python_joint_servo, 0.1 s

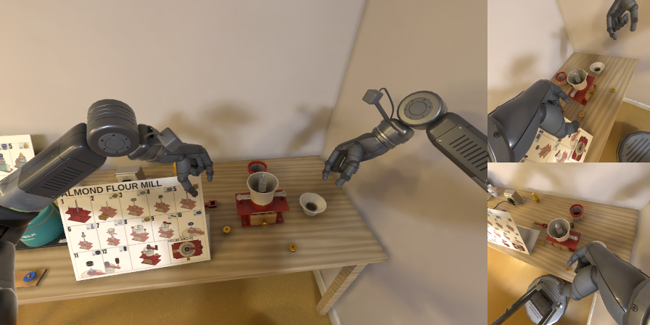R joints 81 35 -64 77 102 -87 36, 493 -110 340, -60 37 -71, 80 38 -47, 26, tips 15 18 125, 15 75 125, 6 43 74, -10 40 66, -21 39 60. L joints 53 62 -32 129 76 -83 46, 387 202 349, -7 -25 -97, -97 26 0, 26, tips 15 -18 124, 15 -75 126, 6 -43 74, -10 -40 66, -21 -39 60. Torso joints 350. Base. Camera 78 20 693, 76 19 -63, 24 -97 0
right.servo_j([1.411, 0.615, -1.119, 1.344, 1.776, -1.519, 0.623])
right.gripper.move(0.026)
right.move_thumb(0.015, 0.018, 0.125)
right.move_index(0.015, 0.075, 0.125)
right.move_middle(0.006, 0.043, 0.074)
right.move_ring(-0.010, 0.040, 0.066)
right.move_little(-0.021, 0.039, 0.060)
left.servo_j([0.932, 1.081, -0.550, 2.258, 1.334, -1.452, 0.801])
left.gripper.move(0.026)
left.move_thumb(0.015, -0.018, 0.124)
left.move_index(0.015, -0.075, 0.126)
left.move_middle(0.006, -0.043, 0.074)
left.move_ring(-0.010, -0.040, 0.066)
left.move_little(-0.021, -0.039, 0.060)
torso.move(0.350)
base.move(0.000, 0.000, 0.000)

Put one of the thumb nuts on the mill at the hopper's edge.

right.servo_j([1.342, 0.598, -1.128, 1.322, 1.754, -1.487, 0.515])
right.move_thumb(0.016, 0.018, 0.125)
right.move_index(0.015, 0.075, 0.126)
right.move_middle(0.006, 0.043, 0.075)
left.servo_j([0.933, 1.080, -0.551, 2.257, 1.334, -1.453, 0.801])
left.move_index(0.015, -0.075, 0.125)
left.move_ring(-0.010, -0.041, 0.065)
